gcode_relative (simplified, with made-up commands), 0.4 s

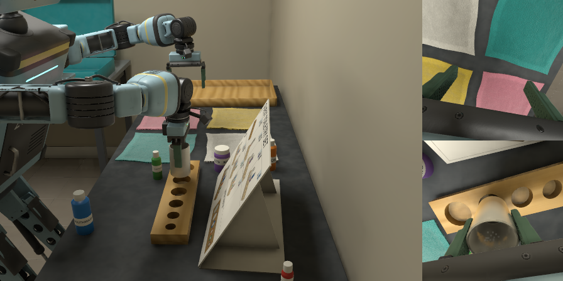R 514 36 104, -1 0 -100, 3 -100 0, 60. L 470 427 214, 2 -1 -100, -100 -6 -2, 110. Base. Camera 745 -1011 624, -12 91 -40, 99 12 -2

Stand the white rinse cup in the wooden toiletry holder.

T1 G91 G1 X-3.1 Y69.8 Z-3.5 A-0.1 B-0.3 C1.8 S54.7
